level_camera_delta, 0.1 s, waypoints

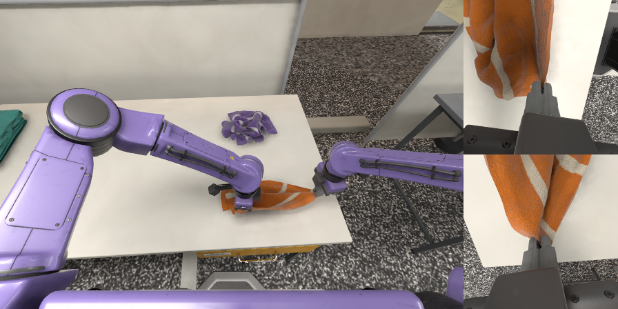R 304 649 305, 0 100 0, -16 0 99, 5. L 37 641 252, 0 100 0, -11 0 -99, 3. Base. Head 0 54. Camera 1522, 0 81 58, 100 0 0

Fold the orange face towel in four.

R492478491500496501502 L483469509499497500497 B500500500 E495499
